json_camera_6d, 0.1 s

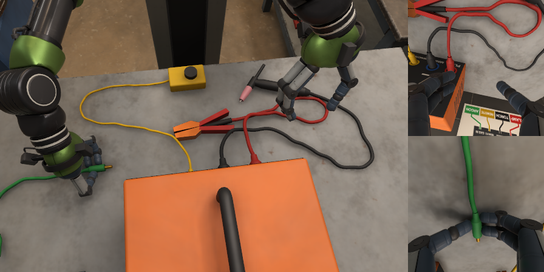R -241 76 629, 13 37 92, -17 -91 38, 11, tips 0 -14 130, 12 14 131, -12 15 131. L 193 -53 511, -3 75 66, 97 -14 20, 70, tips 0 44 145, 12 -43 145, -12 -43 145. Base. Camera 617, 3 -39 -92
{"right": {"position": [-0.241, 0.076, 0.629], "rotation": [-0.977, 0.209, 0.050, -0.174, -0.907, 0.384], "gripper": 0.011, "thumb": [0.000, -0.014, 0.130], "index": [0.012, 0.014, 0.131], "middle": [-0.012, 0.015, 0.131]}, "left": {"position": [0.193, -0.053, 0.511], "rotation": [-0.246, -0.648, 0.721, 0.969, -0.144, 0.201], "gripper": 0.070, "thumb": [0.000, 0.044, 0.145], "index": [0.012, -0.043, 0.145], "middle": [-0.012, -0.043, 0.145]}, "base": [0.000, 0.000, 0.000]}

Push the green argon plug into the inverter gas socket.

{"right": {"position": [-0.241, 0.076, 0.629], "rotation": [-0.977, 0.209, 0.050, -0.174, -0.907, 0.384], "gripper": 0.000, "thumb": [0.000, 0.005, 0.115], "index": [0.012, -0.001, 0.121], "middle": [-0.012, 0.000, 0.122]}, "left": {"position": [0.193, -0.052, 0.511], "rotation": [-0.246, -0.648, 0.721, 0.969, -0.144, 0.201], "gripper": 0.070, "thumb": [0.000, 0.044, 0.145], "index": [0.012, -0.043, 0.146], "middle": [-0.012, -0.043, 0.145]}, "base": [0.000, 0.000, 0.000]}
